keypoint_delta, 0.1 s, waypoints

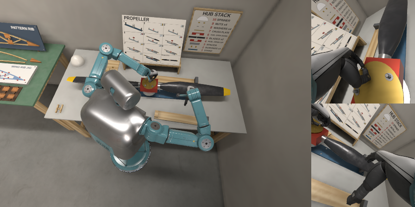R 268 906 548, 0 100 0, 31 0 95, 96, tips 15 -22 118, 21 115 118, 4 117 120. L 20 1030 792, 0 100 1, -70 0 -72, 3, tips 20 -34 107, 18 -59 109, 7 -45 62. Base. Camera 1199, 4 88 47, 100 -4 0

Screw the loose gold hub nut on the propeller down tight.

R499500500502501501502500501t500500500 L499502502504500505500500496t497481488i504519487m500501501 B500500500
